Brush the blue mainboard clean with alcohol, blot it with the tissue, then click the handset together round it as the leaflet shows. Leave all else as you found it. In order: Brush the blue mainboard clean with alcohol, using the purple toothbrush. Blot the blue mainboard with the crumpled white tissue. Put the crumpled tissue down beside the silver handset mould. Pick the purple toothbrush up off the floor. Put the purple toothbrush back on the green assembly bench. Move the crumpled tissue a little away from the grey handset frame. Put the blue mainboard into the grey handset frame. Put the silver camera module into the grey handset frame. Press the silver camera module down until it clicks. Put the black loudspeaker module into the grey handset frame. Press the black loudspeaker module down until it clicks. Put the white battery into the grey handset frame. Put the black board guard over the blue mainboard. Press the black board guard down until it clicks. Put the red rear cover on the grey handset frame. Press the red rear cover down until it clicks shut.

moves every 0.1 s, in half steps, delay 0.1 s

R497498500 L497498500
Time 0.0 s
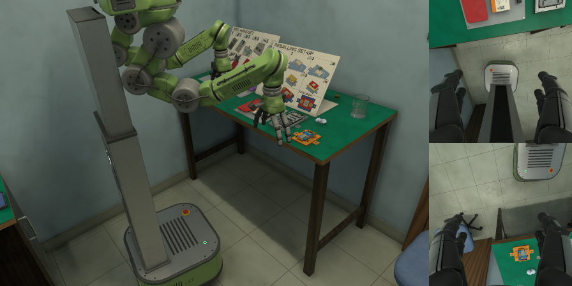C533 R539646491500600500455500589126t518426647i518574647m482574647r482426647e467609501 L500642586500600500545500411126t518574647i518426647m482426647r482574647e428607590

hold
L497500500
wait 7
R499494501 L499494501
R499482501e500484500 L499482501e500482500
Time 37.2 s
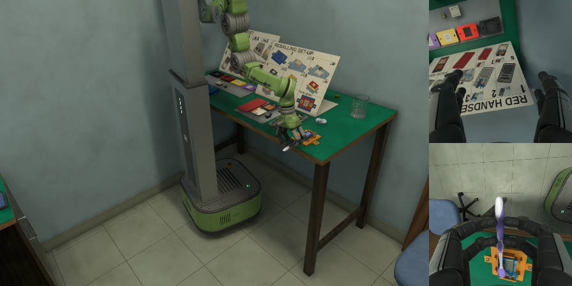C533 R566686525513598485439520577008t518488629i518512631m482511630r482488631e524619603 L520621780500600500460500591126t518574647i518426647m482426647r482574647e489586715

R493500495
R512500508
R523500514
R522500513
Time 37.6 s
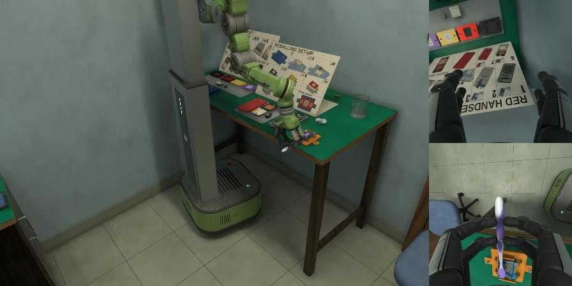C533 R566686525513598485439520577008t518488629i518512631m482511630r482488631e524619603 L519620779500600500460500591126t518574647i518426647m482426647r482574647e489586715

R504500502t500503500i500488491r500512492
R486500491
R477500483
R478500485
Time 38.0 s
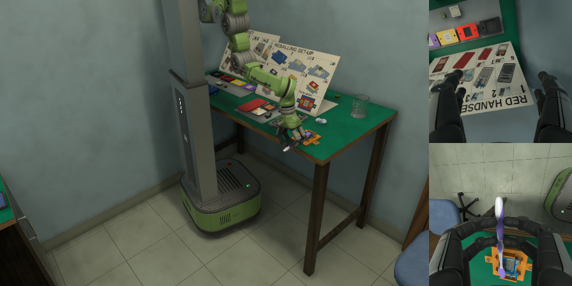C533 R567686525512598485439520577008t518488630i518512631m482511630r482488631e525619603 L520621780500600500460500591126t518574647i518426647m482426647r482574647e489586715

R493500495
R509500508
R512494508
R507486502
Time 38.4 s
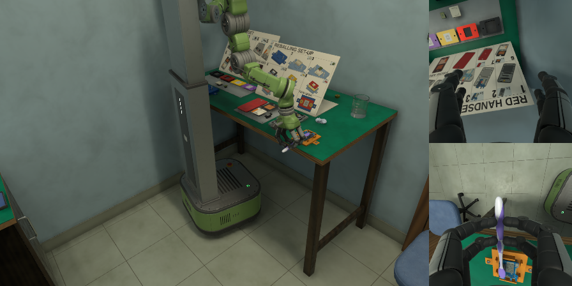C533 R566686524512598485439520577008t518488630i518511631m482511630r482487631e525619602 L519620779500600500460500591126t518574647i518426647m482426647r482574647e489586715

R506476492
R511470485
R514472480t500506496i500494498m500491495r500509495
R511480482t500500501i500506505m500503501r500494505
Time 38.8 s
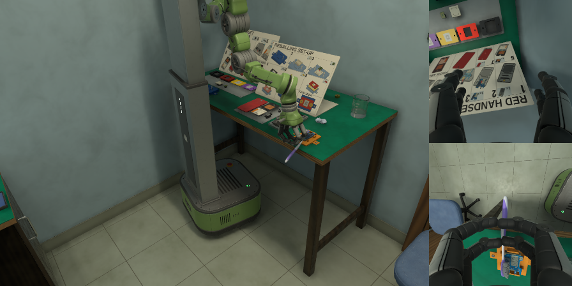C533 R568681522512598484439520577000t518490630i518503625m482508630r482495626e525618601 L520620779500600500460500591126t518574647i518426647m482426647r482574647e489586715

R506490489t500499501i500507505
Ri500506505m500503501
Rr500498501
R499498501
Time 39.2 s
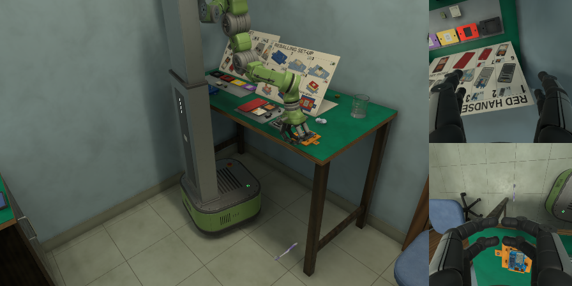C533 R570680520512598485439520577004t518490631i518509630m482510630r482490631e527618598 L520620779500600500460500591126t518574647i518426647m482426647r482574647e489586715

Ri500501500
hold
hold
hold
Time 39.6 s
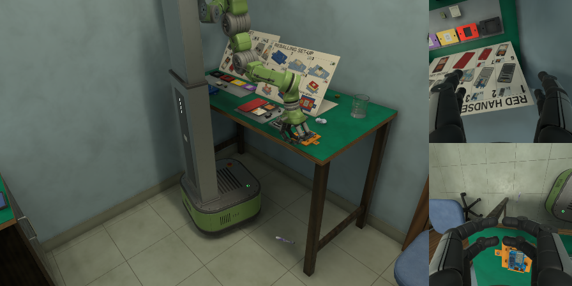C533 R570680521512598485439520577005t518489631i518510631m482510630r482490631e527618599 L520620779500600500460500591126t518574647i518426647m482426647r482574647e489586715

hold
hold
hold
hold
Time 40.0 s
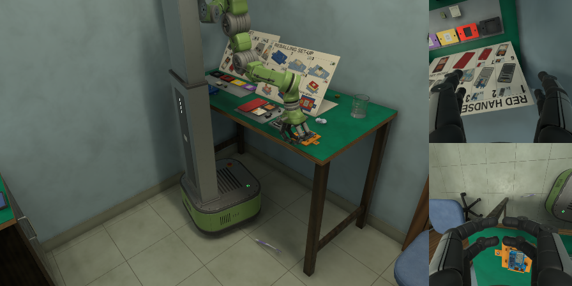C533 R570680521512598485439520577006t518489631i518511631m482510630r482490631e527618599 L520620779500600500460500591126t518574647i518426647m482426647r482574647e489586715

hold
hold
hold
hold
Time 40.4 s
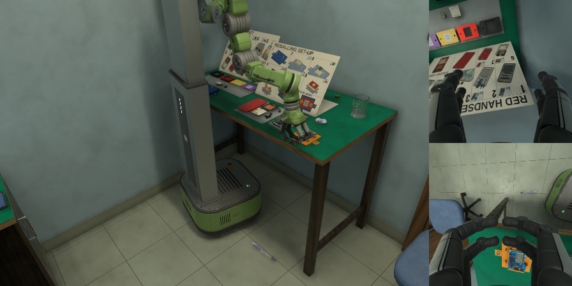C533 R570680521512598485439520577006t518489631i518511631m482510630r482490631e527618599 L520620779500600500460500591126t518574647i518426647m482426647r482574647e489586715

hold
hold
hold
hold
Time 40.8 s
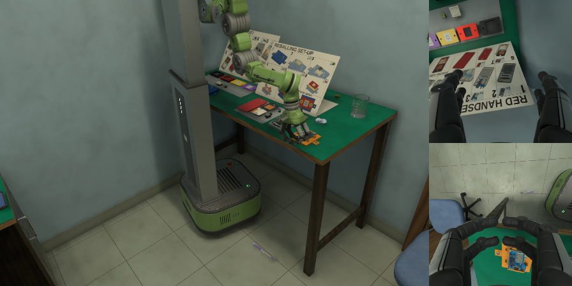C533 R570680521512598485439520577006t518489631i518511631m482510630r482490631e527618599 L520620779500600500460500591126t518574647i518426647m482426647r482574647e489586715

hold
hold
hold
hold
